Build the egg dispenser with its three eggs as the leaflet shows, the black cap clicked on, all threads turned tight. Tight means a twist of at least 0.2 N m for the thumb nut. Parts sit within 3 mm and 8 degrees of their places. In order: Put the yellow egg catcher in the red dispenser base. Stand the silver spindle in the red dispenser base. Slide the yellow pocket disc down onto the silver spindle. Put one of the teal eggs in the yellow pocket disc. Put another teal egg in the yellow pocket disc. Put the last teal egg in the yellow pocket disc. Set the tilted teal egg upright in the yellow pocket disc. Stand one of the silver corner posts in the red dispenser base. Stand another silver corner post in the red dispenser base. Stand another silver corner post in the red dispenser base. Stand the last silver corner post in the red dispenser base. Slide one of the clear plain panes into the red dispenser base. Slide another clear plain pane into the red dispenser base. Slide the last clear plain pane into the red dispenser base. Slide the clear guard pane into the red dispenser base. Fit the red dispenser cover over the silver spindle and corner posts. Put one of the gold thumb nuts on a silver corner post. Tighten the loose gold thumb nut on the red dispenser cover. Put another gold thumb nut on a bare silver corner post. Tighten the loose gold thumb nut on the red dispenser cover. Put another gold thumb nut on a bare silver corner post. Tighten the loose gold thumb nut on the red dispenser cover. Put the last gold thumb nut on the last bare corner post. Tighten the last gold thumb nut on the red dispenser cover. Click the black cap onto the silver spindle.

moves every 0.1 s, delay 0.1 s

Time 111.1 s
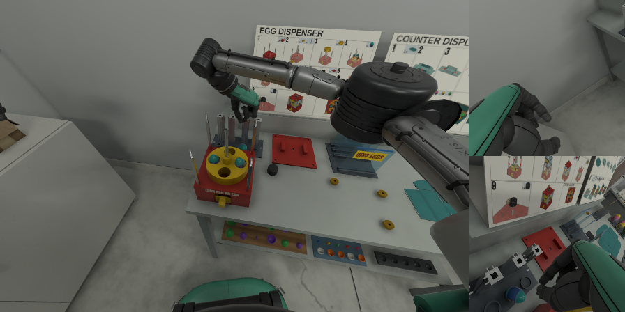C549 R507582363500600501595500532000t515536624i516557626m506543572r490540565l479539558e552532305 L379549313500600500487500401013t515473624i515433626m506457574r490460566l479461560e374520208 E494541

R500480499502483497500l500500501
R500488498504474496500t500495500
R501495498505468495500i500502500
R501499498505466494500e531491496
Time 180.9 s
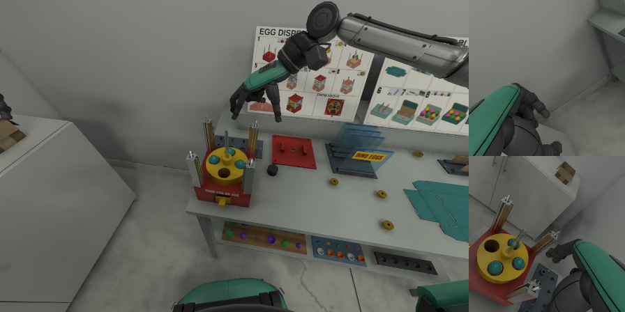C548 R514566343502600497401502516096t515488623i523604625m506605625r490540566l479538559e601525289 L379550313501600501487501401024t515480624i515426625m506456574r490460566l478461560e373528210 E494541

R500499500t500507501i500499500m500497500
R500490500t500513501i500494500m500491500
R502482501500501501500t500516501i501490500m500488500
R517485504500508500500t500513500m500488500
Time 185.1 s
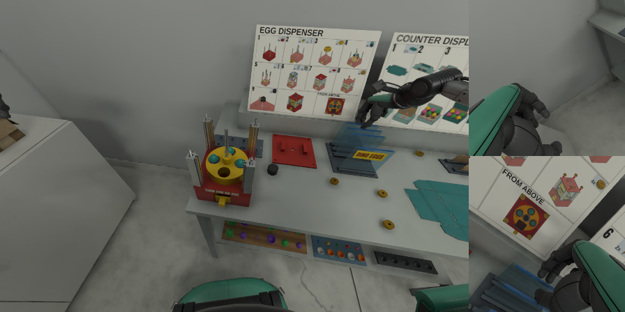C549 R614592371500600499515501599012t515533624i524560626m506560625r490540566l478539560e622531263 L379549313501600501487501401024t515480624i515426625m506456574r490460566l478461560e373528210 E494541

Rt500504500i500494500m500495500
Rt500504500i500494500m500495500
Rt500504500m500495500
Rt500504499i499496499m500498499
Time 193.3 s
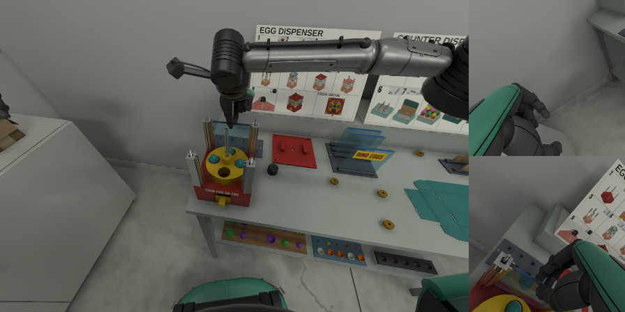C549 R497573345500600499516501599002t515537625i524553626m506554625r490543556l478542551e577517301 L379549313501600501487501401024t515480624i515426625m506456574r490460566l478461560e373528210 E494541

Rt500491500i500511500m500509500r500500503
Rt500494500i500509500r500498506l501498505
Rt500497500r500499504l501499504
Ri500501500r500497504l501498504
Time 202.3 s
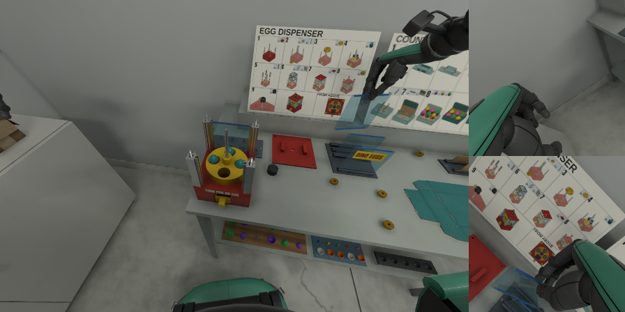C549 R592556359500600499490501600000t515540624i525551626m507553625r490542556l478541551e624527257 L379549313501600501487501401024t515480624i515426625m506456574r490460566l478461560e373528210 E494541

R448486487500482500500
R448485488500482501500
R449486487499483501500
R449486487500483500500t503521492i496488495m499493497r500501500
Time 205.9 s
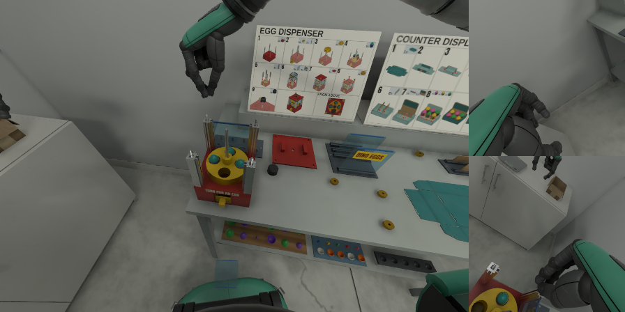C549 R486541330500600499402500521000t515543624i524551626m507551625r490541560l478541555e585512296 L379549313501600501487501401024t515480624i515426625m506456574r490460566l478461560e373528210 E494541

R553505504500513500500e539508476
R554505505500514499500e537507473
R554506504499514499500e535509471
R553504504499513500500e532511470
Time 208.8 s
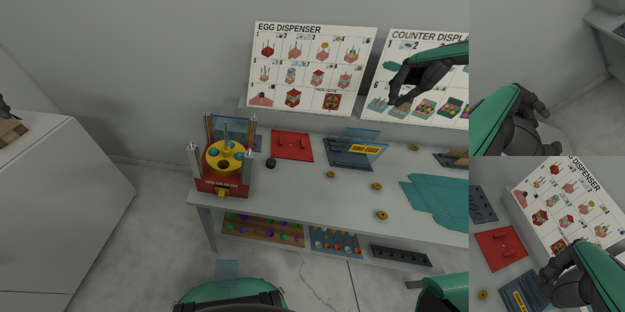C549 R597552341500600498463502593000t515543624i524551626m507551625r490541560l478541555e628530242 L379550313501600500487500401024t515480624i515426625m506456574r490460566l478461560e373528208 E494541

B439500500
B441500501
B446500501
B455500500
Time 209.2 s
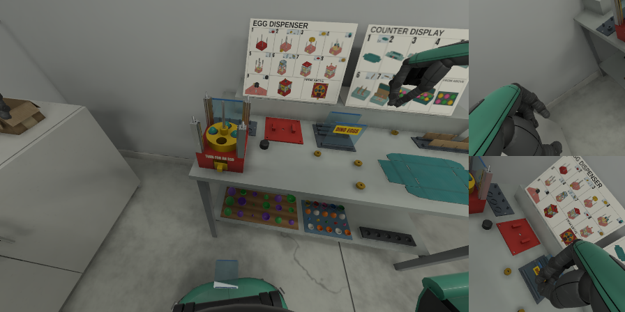C548 R597551341500600499463501593000t515543624i524551626m507551625r490541560l478541555e628530244 L379549313501600501487501401024t515480624i515426625m506456574r490460566l478461560e373528210 E494541

B467500500
B481500500
hold
hold
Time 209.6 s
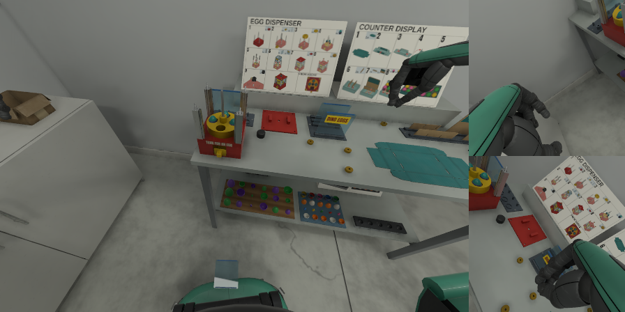C548 R597551342500600500463500593000t515543624i524551626m507551625r490541560l478541555e628530245 L379549313501600501487501401024t515480624i515426625m506456574r490460566l478461560e373528211 E494541

hold
hold
hold
hold
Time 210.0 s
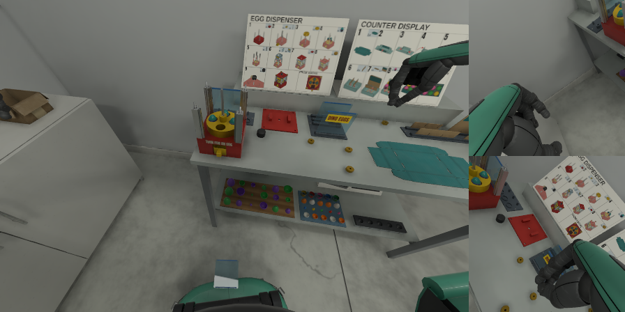C549 R597551341500600499463501593000t515543624i524551626m507551625r490541560l478541555e628530243 L379550313501600500487500401024t515480624i515426625m506456574r490460566l478461560e373528209 E494541

hold
hold
hold
hold
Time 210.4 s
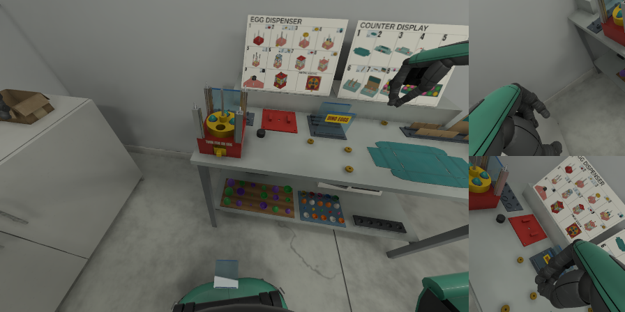C549 R597551341500600499463501593000t515543624i524551626m507551625r490541560l478541555e628530243 L379550313501600501487501401024t515480624i515426625m506456574r490460566l478461560e373528210 E494541

hold
L500501500
R500499500e500503501 L500504500e500503500
Re500506502 L500506500e500506501
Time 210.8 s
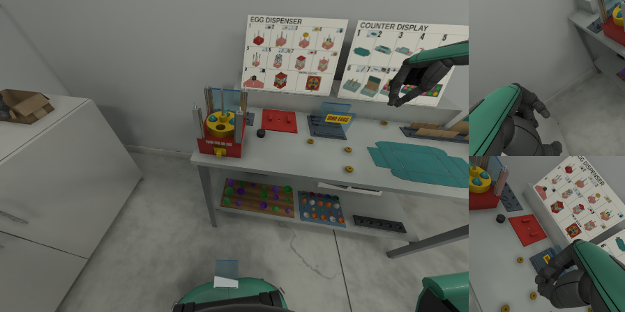C548 R597551341500600499463501593000t515543624i524551626m507551625r490541560l478541555e628530243 L379550313501600501487501401024t515480624i515426625m506456574r490460566l478461560e373528210 E494541

Re500509503 L500508500e500509501
Re500510504 L500509501e500510501
Re499512505 L500511500e500512501
R500498499e499513506 L500513500e500514501
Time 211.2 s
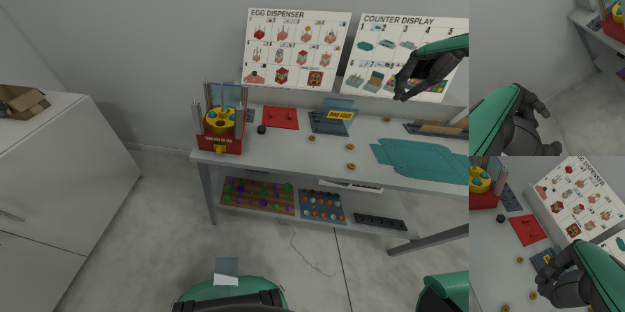C549 R597548340500600499463501593000t515543624i524551626m507551625r490541560l478541555e628529243 L379549312501600500487501401024t515480624i515426625m506456574r490460566l478461560e373527208 E494541

Re499515507 L500516500e500516501
Re499517509 L500517500e500518501
Re499519510 L500518500e500519502
Re499520511 L500519500499500500500e500520502
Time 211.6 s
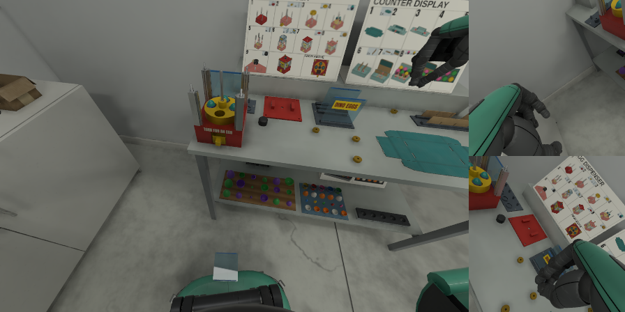C551 R598539337500600499463501593000t515543624i524551626m507551625r490541560l478541555e628528243 L380549309501600500487500401024t515480624i515426625m506456574r490460566l478461560e374526205 E494541

Re498520512 L500521500e500521501
Re498520513 L500522500e501522501
R500498499e498520514 L500521500e501522500
Re498520515 L500522500e501522500
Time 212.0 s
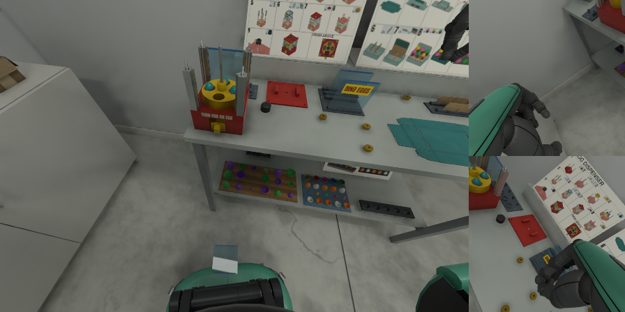C554 R598530332500600499463501593000t515543624i524551626m507551625r490541560l478541555e628527243 L380547305500600499487500401024t515480624i515426625m506456574r490460566l478461560e374526202 E494541

Re497520516 L500523500e501522500
Re497520517 L499523500e501522500
R500500500e497520518 L500522500e502523500
Re496520519 L500521500e502523501
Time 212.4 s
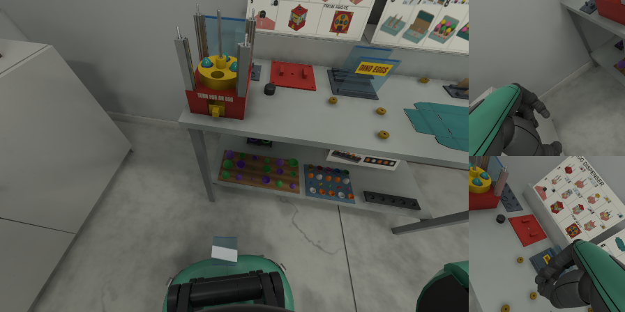C557 R599516326499600499463501593000t515543624i524551626m507551625r490541560l478541555e627521244 L381544299500600499487500401024t515480624i515426625m506456574r490460566l478461560e375521196 E494541

Re496520521 L500521500e502525501
R500500499e495520523 L500520500e502526502
Re494520524 L500518500e502526502
Re494519524 L500517499e502526503
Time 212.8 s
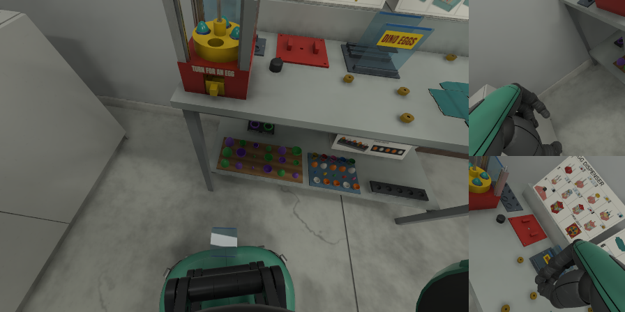C561 R600502320499600499463501593000t515543624i524551626m507551625r490541560l478541555e626516246 L382539293500600500487500401024t515480624i515426625m506456574r490460566l478461560e377518190 E494541

R500500500e494515521 L500515499e502522502
Re495512517 L500513500e502518501
R501500499500500499500e495509514 L500511499e502514500
Re496508512 L500510499e501513500
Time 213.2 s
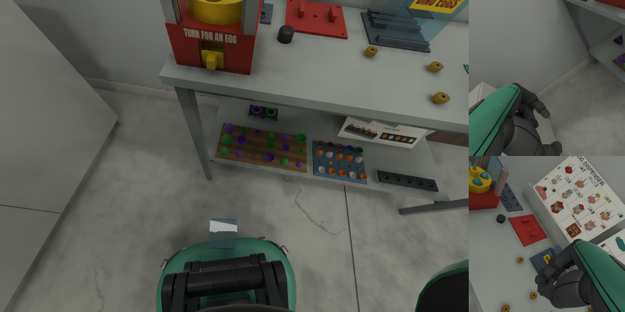C565 R601489314499600499463501593000t515543624i524551626m507551625r490541560l478541555e624510248 L383533287500600500487500401024t515480624i515426625m506456574r490460566l478461560e378514185 E494541

R500501500e497506510 L500508499500500500500e501510500
Re498504507 L500506499e501508499
R500502501 L500505499e501505499
R500501501 Le501502499
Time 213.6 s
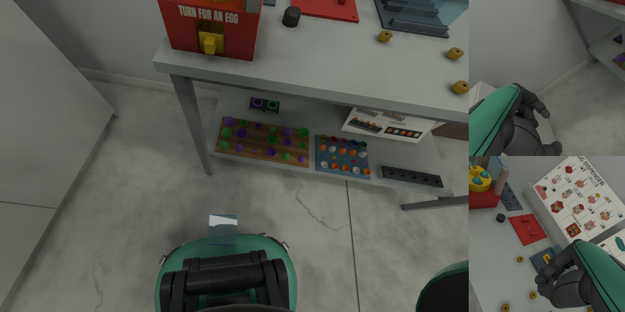C566 R601484311500600499464501593000t515543624i524551626m507551625r490541560l478541555e623507250 L383531285500600500486500401024t515480624i515426625m506456574r490460566l478461560e379513183 E494541

L500500500501500500500
L500500500
hold
hold
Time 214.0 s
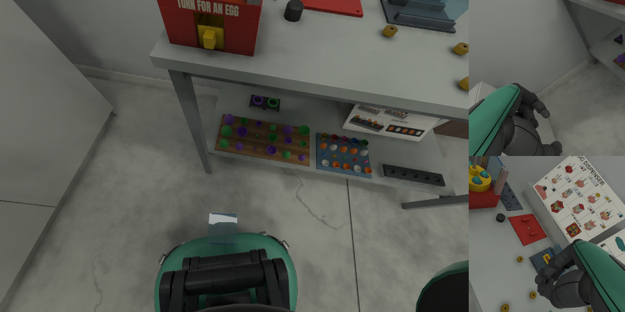C567 R601482311500600499464501593000t515543624i524551626m507551625r490541560l478541555e622506250 L383530284500600501486501401024t515480624i515426625m506456574r490460566l478461560e380512182 E494541

hold
Lt500501501i500497501m500500502
Lt500509502i501488502m499500514
Lt500521501i502479501m498484536
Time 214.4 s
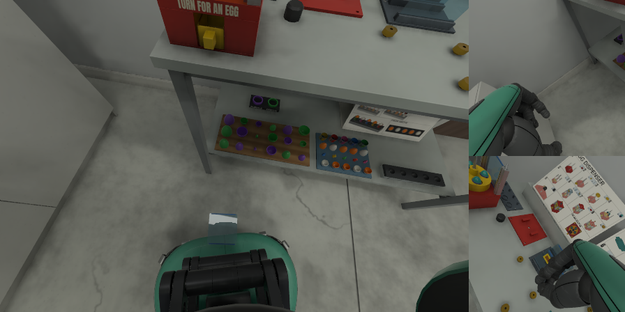C567 R601482311500600499464501593000t515543624i524551626m507551625r490541560l478541555e622506250 L383530284500600501486501401024t515481624i515426626m506457575r490460566l478461560e380512182 E494541

Lt500527498i504476498m498455546
Lt501523497i507481497m500445534
Li506488498m502454514
Li504495499m502475502
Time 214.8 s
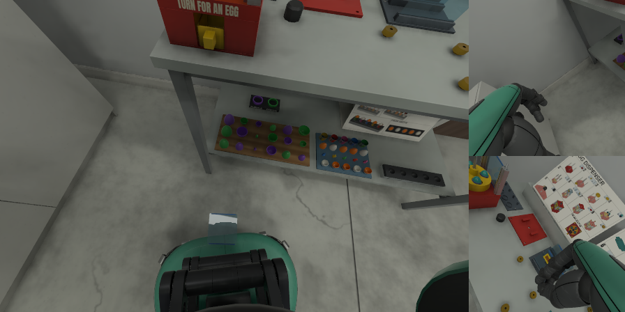C567 R601482311500600499464501593000t515543624i524551626m507551625r490541560l478541555e622506250 L383530284500600501486501401083t515507624i520399625m504418624r490460566l478461560e380512182 E494541

hold
Lt500499500i501502500m500500499
L504506500498500499500t500494501i500506500m500508499
L509515501496499499500t499488501i500510500m500511499
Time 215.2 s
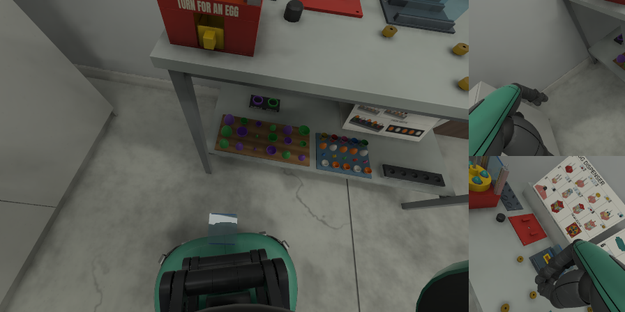C567 R601482311500600499464501593000t515543624i524551626m507551625r490541560l478541555e622506250 L383530284500600501486501401096t516512623i523397625m506394626r490460566l478461560e380512182 E494541

L516527502494498500500t499485501i500509500m500512500
L522537502492497500500t500487500i500510499m500513500
L526545502491496499500t500488500i500511500m500512500
L528548502490496499500t500486500i500511500m500512500
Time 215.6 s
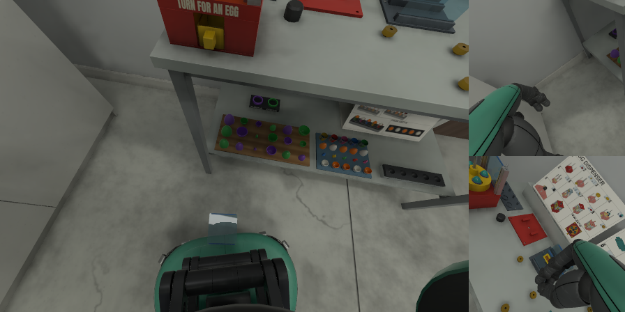C567 R601482311500600499464501593000t515543624i524551626m507551625r490541560l478541555e622506250 L389540284501600492489492401073t515497624i523409626m506409625r490460566l478461560e379511183 E494541

L529548502490496499500t500487500i500513500m500512500
L529548502490496499500t500499500i500501500m500501500
L528549502490496499500t501492499i500504499m500503499r500500499l501500499
L528549502490496499500t500499500i500503500m500503500r500500501l501500500
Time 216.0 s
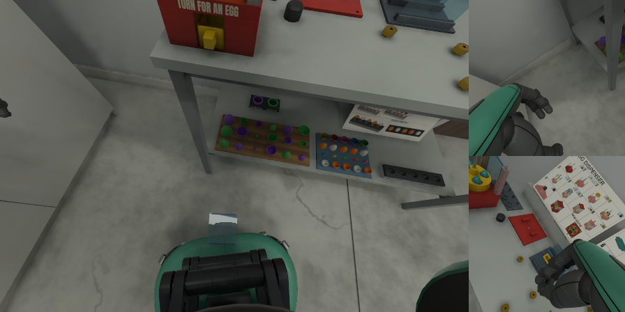C567 R601482311500600499464501593000t515543624i524551626m507551625r490541560l478541555e622506250 L400558285504598480494480402046t515483624i523422625m506423625r490460566l478461560e377511191 E494541

L528548502490496499500t500497500r500500501
L529548502490496499500t500499501i500504501m500504501r500500501
L529548502490496499500t500492499i500503500m500502500r500500499
L528549502490496499500t500501500i500501500m501500500
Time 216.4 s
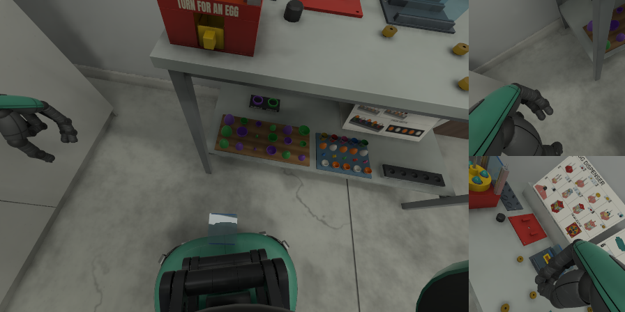C567 R601482311500600499464501593000t515543624i524551626m507551625r490541560l478541555e622506250 L413582286508593463500463407040t515481624i523425626m506426625r490460567l479461559e373519204 E494541

L529548501490496500500t499500500i500501500m500501500r500500499e503529535
L530547500490496500500t500502500r500500501
L531546500491496500500
L532547497490496499500
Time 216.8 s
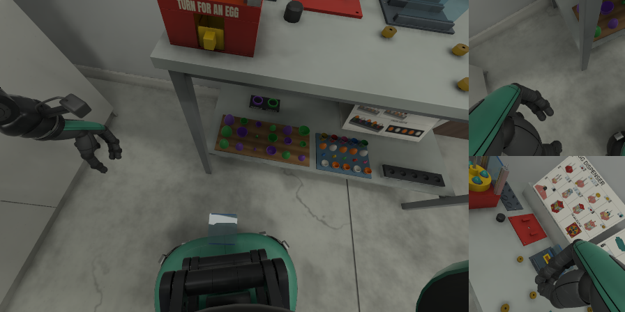C567 R601482311500600499464501593000t515543624i524551626m507551625r490541560l478541555e623506250 L426602287512586450505449414037t515479624i523427626m506427625r490460566l479461559e374532220 E494541

L534545496490496499500
L535544495490496499500
L536542493490496499500r500500499
L537541492490495499500
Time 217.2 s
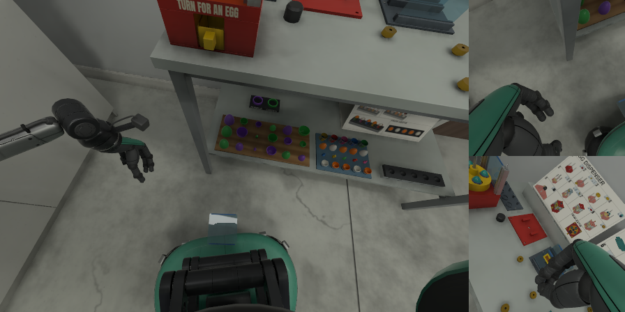C567 R601483311500600499464501593000t515543624i524551626m507551625r490541560l478541555e623506250 L438619285516578439508438422036t515479624i523428626m506427625r490460567l479461560e381546233 E494541

L539539491490495499500e526528523
L540538489490496499500e528527521
L540537488490496499500e531527518
L541536486490496499500
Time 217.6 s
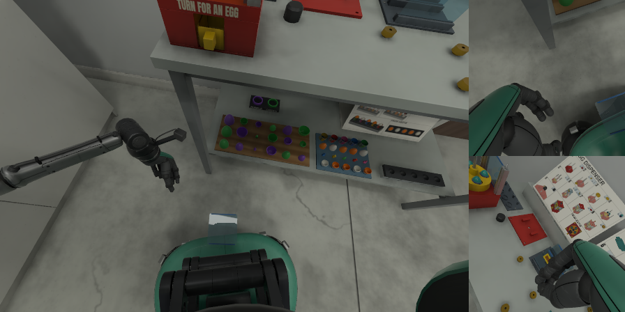C567 R601483311500600499464501593000t515543624i524551626m507551625r490541560l478541555e623506250 L457638281522565428512425435036t515479624i523428626m506427625r490460566l479461559e392559243 E494541

L541535487491496499500
L541535486491496500500
L541535486490495500500
L540534487490495499500
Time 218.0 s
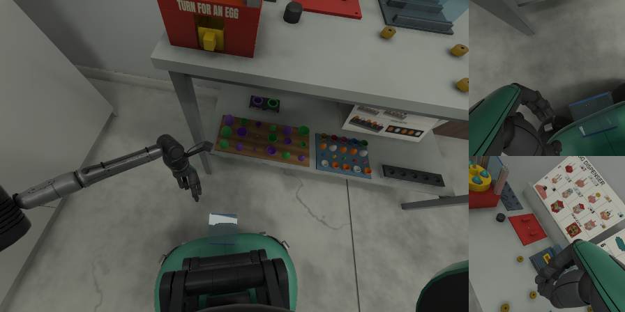C567 R601483311500600499464501593000t515543624i524551626m507551625r490541560l478541555e623506250 L474653276527553420514415449036t515479624i523428626m506427625r490460566l479461559e407571249 E494541

L533534489493497499500
L523532492495498500500
L513532495
L506532497500499500500
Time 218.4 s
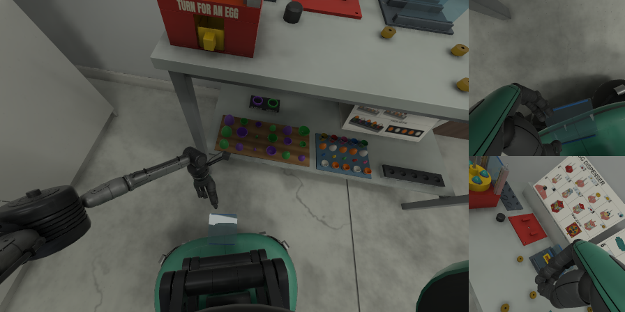C567 R601483311500600499464501593000t515543624i524551626m507551625r490541560l478541555e623506250 L489668271532542415515409461036t515479624i523428626m506427625r490460566l479461559e425580251 E494541

L502528499
L500523500
L500514501
L500506500
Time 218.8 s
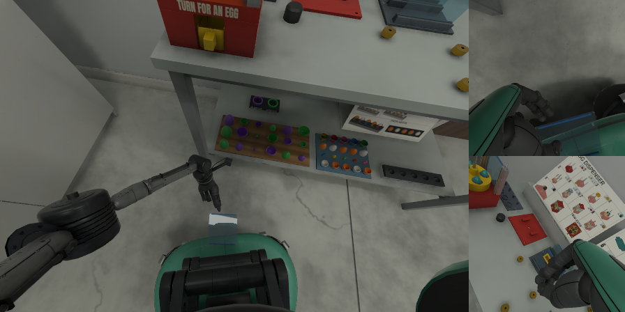C567 R601483311500600499464501593000t515543624i524551626m507551625r490541560l478541555e623506250 L490680270533541415515409462036t515479624i523428626m506427625r490460566l479461559e437583250 E494541

hold
hold
L502501494501499500500
L505504488e492502496
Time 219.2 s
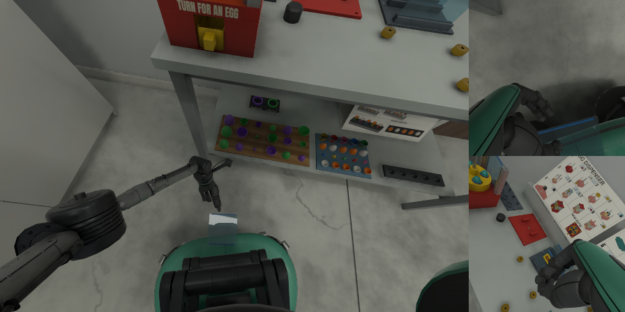C567 R601483311500600499464501593000t515543624i524551626m507551625r490541560l478541555e623506250 L490681271533542415515409461036t515479624i523428626m506427625r490460566l479461559e438583250 E494541

L505506485501499500500e494502496
L505506487
L504505487
L505505489
